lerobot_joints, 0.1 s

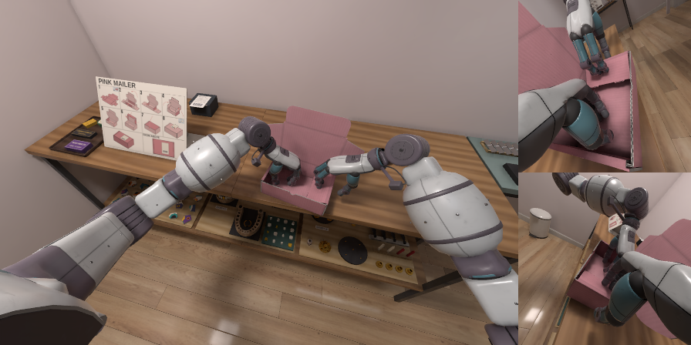R joints 48 35 -30 104 75 -79 -40, 636 -117 74, 2 8 -100, 20 98 8, 52, tips 22 22 153, 30 95 154, 6 94 154. L joints 54 30 -41 98 64 -75 -30, 666 50 23, -1 2 -100, -31 95 2, 28, tips 22 -34 153, 30 -82 154, 6 -83 155. Torso joints 516. Base. Head 14 49. Camera 161 20 636, 64 16 -75, 25 -97 0
{"right_j1.pos": 48.3, "right_j2.pos": 35.2, "right_j3.pos": -29.8, "right_j4.pos": 104.5, "right_j5.pos": 74.7, "right_j6.pos": -79.5, "right_j7.pos": -40.3, "right_grip.pos": 44, "right_thumb_x.pos": 21.6, "right_thumb_y.pos": 21.8, "right_thumb_z.pos": 153.0, "right_index_x.pos": 29.6, "right_index_y.pos": 94.6, "right_index_z.pos": 154.4, "right_middle_x.pos": 5.9, "right_middle_y.pos": 94.2, "right_middle_z.pos": 154.1, "left_j1.pos": 54.0, "left_j2.pos": 29.8, "left_j3.pos": -41.4, "left_j4.pos": 98.3, "left_j5.pos": 64.0, "left_j6.pos": -75.3, "left_j7.pos": -29.7, "left_grip.pos": 24, "left_thumb_x.pos": 21.8, "left_thumb_y.pos": -33.6, "left_thumb_z.pos": 153.1, "left_index_x.pos": 29.7, "left_index_y.pos": -81.7, "left_index_z.pos": 154.3, "left_middle_x.pos": 6.3, "left_middle_y.pos": -82.5, "left_middle_z.pos": 154.6, "t1.pos": 515.8, "forward.pos": 0.0, "left.pos": 0.0, "turn_left.pos": 0.0, "pan.pos": 14.3, "tilt.pos": 48.8}

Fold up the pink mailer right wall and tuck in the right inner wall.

{"right_j1.pos": 49.1, "right_j2.pos": 34.5, "right_j3.pos": -31.6, "right_j4.pos": 103.1, "right_j5.pos": 72.7, "right_j6.pos": -80.1, "right_j7.pos": -39.9, "right_grip.pos": 41, "right_thumb_x.pos": 20.6, "right_thumb_y.pos": 21.8, "right_thumb_z.pos": 153.0, "right_index_x.pos": 30.6, "right_index_y.pos": 94.6, "right_index_z.pos": 154.4, "right_middle_x.pos": 5.9, "right_middle_y.pos": 95.2, "right_middle_z.pos": 154.1, "left_j1.pos": 54.1, "left_j2.pos": 29.4, "left_j3.pos": -42.3, "left_j4.pos": 97.4, "left_j5.pos": 62.6, "left_j6.pos": -75.4, "left_j7.pos": -29.6, "left_grip.pos": 31, "left_thumb_x.pos": 21.2, "left_thumb_y.pos": -32.7, "left_thumb_z.pos": 153.8, "left_index_x.pos": 29.7, "left_index_y.pos": -100.7, "left_index_z.pos": 156.3, "left_middle_x.pos": 6.6, "left_middle_y.pos": -82.3, "left_middle_z.pos": 154.8, "t1.pos": 514.5, "forward.pos": 0.0, "left.pos": -0.1, "turn_left.pos": 0.0, "pan.pos": 14.3, "tilt.pos": 48.8}
